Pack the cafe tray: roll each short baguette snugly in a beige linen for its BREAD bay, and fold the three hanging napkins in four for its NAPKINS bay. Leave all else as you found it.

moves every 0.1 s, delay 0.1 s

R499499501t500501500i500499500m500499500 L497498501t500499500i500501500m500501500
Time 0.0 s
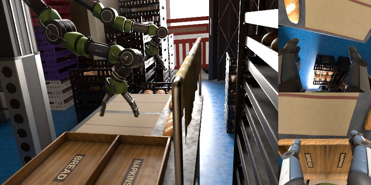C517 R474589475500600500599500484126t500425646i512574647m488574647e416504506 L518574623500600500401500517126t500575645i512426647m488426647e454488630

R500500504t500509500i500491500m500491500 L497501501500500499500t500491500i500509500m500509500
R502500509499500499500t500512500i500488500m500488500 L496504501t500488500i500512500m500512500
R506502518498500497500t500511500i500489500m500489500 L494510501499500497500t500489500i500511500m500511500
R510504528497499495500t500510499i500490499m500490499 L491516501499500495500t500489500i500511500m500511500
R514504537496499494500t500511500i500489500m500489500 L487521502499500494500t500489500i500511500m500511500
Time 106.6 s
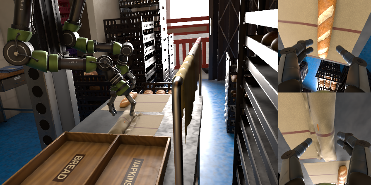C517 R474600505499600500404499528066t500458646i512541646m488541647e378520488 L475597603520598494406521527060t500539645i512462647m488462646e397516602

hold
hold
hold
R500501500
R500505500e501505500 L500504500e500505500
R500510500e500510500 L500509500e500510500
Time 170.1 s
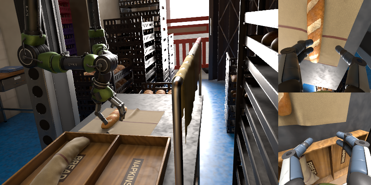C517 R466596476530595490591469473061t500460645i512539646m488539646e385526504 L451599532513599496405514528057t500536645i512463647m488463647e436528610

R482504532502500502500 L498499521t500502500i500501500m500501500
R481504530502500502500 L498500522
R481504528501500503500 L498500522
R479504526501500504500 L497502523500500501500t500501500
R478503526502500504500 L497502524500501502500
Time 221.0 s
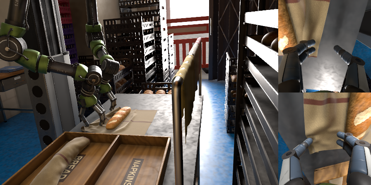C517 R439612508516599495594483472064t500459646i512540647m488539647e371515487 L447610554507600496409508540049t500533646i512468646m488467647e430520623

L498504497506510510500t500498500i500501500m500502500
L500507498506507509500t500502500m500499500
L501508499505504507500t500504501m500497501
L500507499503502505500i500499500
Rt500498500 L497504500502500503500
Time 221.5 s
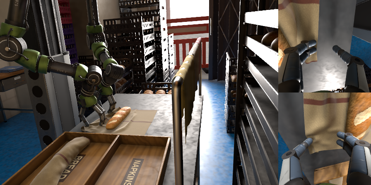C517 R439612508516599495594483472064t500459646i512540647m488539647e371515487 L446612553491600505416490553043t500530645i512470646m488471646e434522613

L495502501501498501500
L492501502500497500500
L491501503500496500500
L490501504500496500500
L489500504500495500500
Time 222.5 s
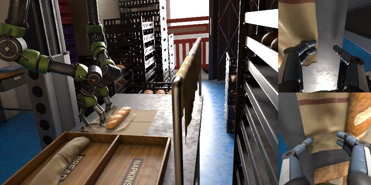C517 R439612508516599495594483472064t500459645i512540647m488539647e371515487 L439613555490599505410488543044t500531645i512470646m488470646e433522616

L489501504500494500500
L489501503500495500500
L490501503500495500500m500499500
L492500502500496501500
L493500502500497501500
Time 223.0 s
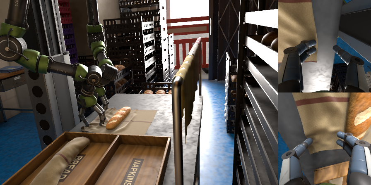C517 R439612508516599495594483472064t500459645i512540647m488539647e371515487 L434613556489599504407488536044t500531645i512470646m488470646e432521620

L495501501500497501500
L496501501
hold
hold
hold
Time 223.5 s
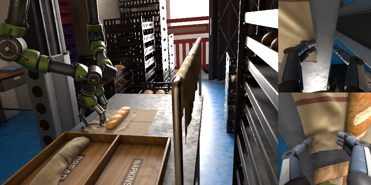C517 R439612508516599495594483472064t500459645i512540647m488539647e371515487 L432613556488599504406488533044t500531645i512470646m488469646e432521622

Lm500501501
L500500500500500500500t500504500i500496501m500497501
R499501500 L500499500t500510500i500489500m500489500
R499499500500500500500 L501497500499500499500i500490500m500487500
R498497501500500501500 L503493500499499498500i500491500m500487500
R498494501501500503500 L505490499498499497500i500496500m500493500
R498494501501500504500t500500499 L507491499499498496500i500499500m500501500
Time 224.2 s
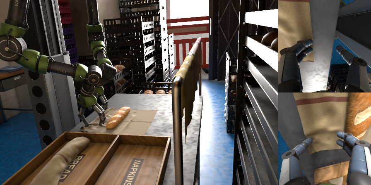C517 R438612508516599495594483472065t500458646i512540647m488539647e371515487 L433612557490599503406489532064t500540645i512460647m488458647e432520623

R498495501501500504500t500501500 L509494500499498496500i500501500
R497498501501500504500t500502500 L512497500499498496500m500504500
R496499502501500504500 L515499500499499496500
R495500502502500505500 L516500499499499497500
R494501502502500505500 L517501500499499497500
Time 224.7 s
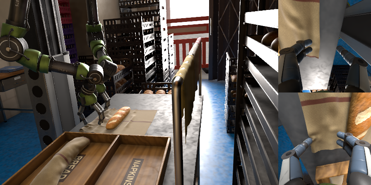C517 R437610508510599497595489472064t500459646i512540647m488539647e372516488 L437609556495600501405495530064t500541645i512460647m488459647e430520625

R495502502502500505500 L516501500499498497500
R495502502501500504500 L515501500499498497500
R497503501501500504500 L512503500499499497500
R498505501 L509505500
R499507500501500502500 L507508500
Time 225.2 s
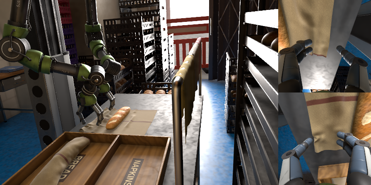C517 R435611509503600499596496471064t500459646i512540647m488539647e374516489 L444610556499600500404499528064t500541645i512460647m488460647e429520623

R499509500501500502500 L505510500
R499509500 L503510500
R500507500 L502508500
L501505500
hold
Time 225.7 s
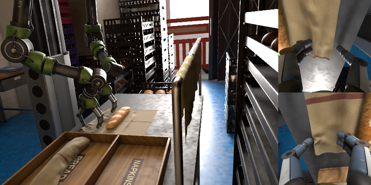C517 R434614509501600500596499471064t500459646i512540646m488539646e376517490 L446614556500600500404500528064t500541645i512460647m488460647e429520621

Rm500501500
hold
hold
R500503500t500508500i500493500m500493500 L500501500t500492500i500508500m500508500
R501503500t500512500i500488500m500488500 L501501500t500488500i500512500m500512500
Rt500512500i500488500m500488500 L502501500t500488500i500512500m500512500
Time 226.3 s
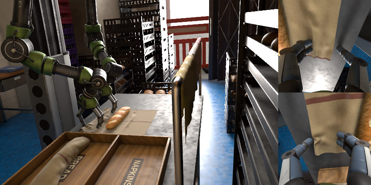C517 R434614509501600500596499471064t500459645i512540646m488539646e376517490 L446614556501600499404501528063t500541645i512460647m488460646e429520621

R502503499t500512500i500488500m500488500 L502501500t500488500i500512500m500512500
R502503499t500512500i500489500m500489500 L502501500t500493500
R502503499t500503499i500499500m500499500 L502501500t500496499i500503499m500503499
R502503499t500506498i500496499m500497499 L502501499t500493498i500506499m500505499
R502503499t500508498i500494499m500495499 L502501499t500492498i500506499m500505499
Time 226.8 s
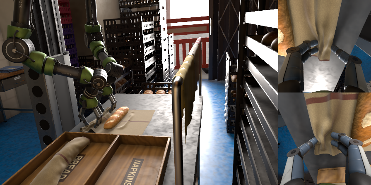C517 R435614509500600500596500472033t500473645i512524646m488523646e377518491 L447614556500600499404500528032t500525645i512475646m488476646e429521620

R502502499 L502501499
R502502499 L502501500t500496499i500504499m500504499
R501501499t500504500i500497500m500497500 Lt500497500i500504500m500504500
R501501499t500503500i500497500m500497500 L501500500t500497500
R501501499t500503500m500497500 L501500500i500503500m500503500
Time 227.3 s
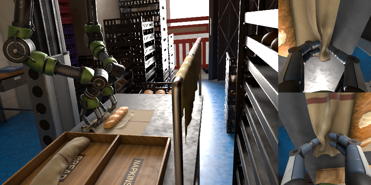C517 R436614509501600500596499472020t500481644i512518645m488518645e378518491 L448614556500600499404500528018t500517643i512481645m488482645e429521620

R502501499t500503500i500497500m500497500 L502500500t500498500i500503500
Rt500502500 L502500500t500500501i500502500m500501500
R502501499t500500501i500499501m500500501 L502500499t500501501i500500501m500500501
Rt500499501
Rt500498501i500501501
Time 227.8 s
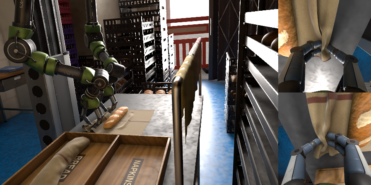C517 R437614508501600500596499472013t500485644i512515645m488514645e378518492 L449614555500600499404500528014t500515644i512484645m488484645e429521619

Lt500501501
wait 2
Rt500498501i500502501
Rt500501500i500499500m500499500 Lt500497499i500502500m500502500
Rt500506498i500496499m500495499 L501501500t500492497i500506498m500506498
Rt500512495i500492497m500491497 Lt500487495i500510497m500510497
R501501500t500512495i500492497m500491497 L501500500t500488495i500510497m500509497
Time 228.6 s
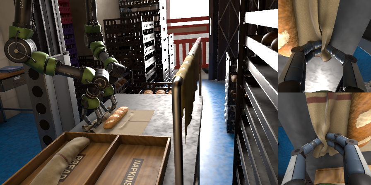C517 R437614508501600500596499471009t500486643i512513645m488512645e379518492 L449614555500600499404500528007t500511643i512487645m488487645e429521619

Rt500508497i500493498m500493498 L501500500m500507498
Ri500495499 L501499500t500494498i500506498m500506498
R500499500t500504499m500495499 L501500500
R501499500t500505499i500496499 Lm500506498
Ri500495499 L501500500t500494497i500506498
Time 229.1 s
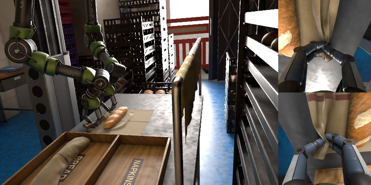C517 R438614508501600500596499471000t500493641i512507644m488507644e379518492 L450614555500600499404500528000t500506642i512492644m488491644e429521619

Rt500506498m500494498 Lm500507498
Ri500494498 Lt500493497
Rt500507498m500493498
Li500506498
Rt500507497i500494498
Rt500508497i500493498m500492497 Lm500507497
hold
R500499500i500492497 L500498500
R500497500499500499500 L500497500500500499500
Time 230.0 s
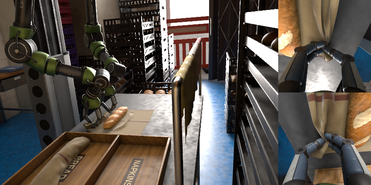C517 R438614508501600500596499471000t500494643i512507645m488507645e379518492 L450614555500600499404500528000t500506642i512493644m488492645e429521618

R500495500499500498500t500509496m500491497 L500494500499500498500
R500492500499500497500 L501491500499500497500
R501490499499500497500 L502488500499500496500
R503488499499500496500i500491497m500491496 L503487501499499495500
R504487499498500496500 L504487500498500495500
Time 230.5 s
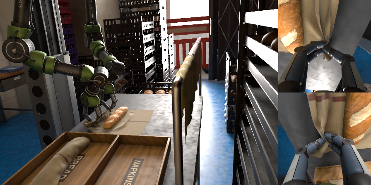C517 R438611508504600499596496472000t500494643i512506645m488506646e377518491 L451611555504600499404504528000t500506642i512493644m488492645e429521620

R505486499498500495500 L506487499498500495500
R506486498498500495500t500510495 L508487498499500496500
R508487497499500495500 L510488497499500496500
R509488497499500495500m500491496 L512489496499500496500
R510489497499500495500 L514490496499500495500
